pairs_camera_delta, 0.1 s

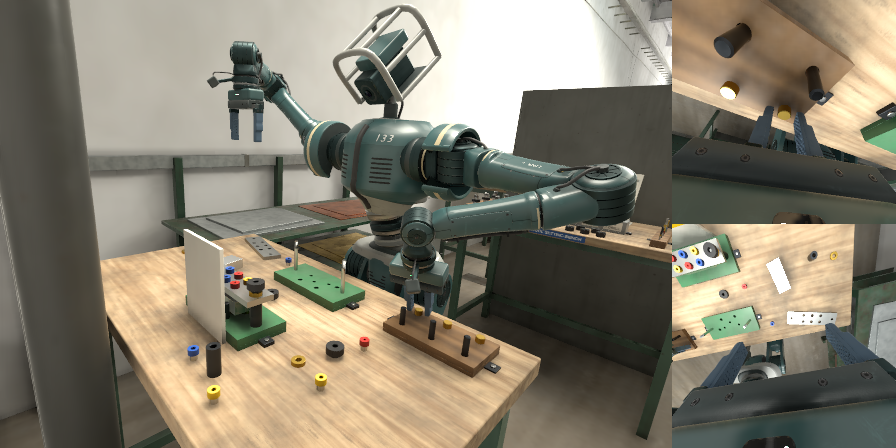R -248 -241 999, -5 97 25, -69 -21 69, 110. L 183 182 796, 13 85 52, -85 -17 50, 30. Base. Camera 402, 5 -97 -25

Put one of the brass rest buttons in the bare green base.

R: position x=+0 y=+0 z=+0 | L: rotation rx=+0.0 ry=-0.5 rz=-0.1 grip=-30 | base forward=+0 left=+0 turn_left=+0.0
